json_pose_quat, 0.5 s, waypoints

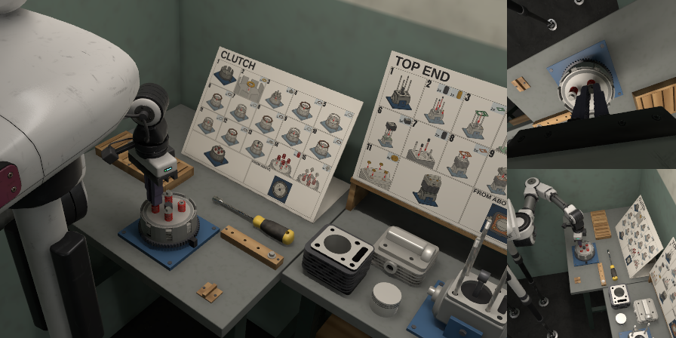R 532 17 907, 0 0 -100, 37 93 0, 9. Base. Camera -182 -522 1643, 74 33 -59, 45 -89 6
{"arm": {"position": [0.532, 0.017, 0.907], "rotation": [0.001, -0.190, -0.982, 0.000], "gripper": 0.009}, "base": [0.000, 0.000, 0.000]}

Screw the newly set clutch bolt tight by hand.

{"arm": {"position": [0.533, 0.017, 0.907], "rotation": [0.000, -0.152, -0.988, 0.000], "gripper": 0.024}}
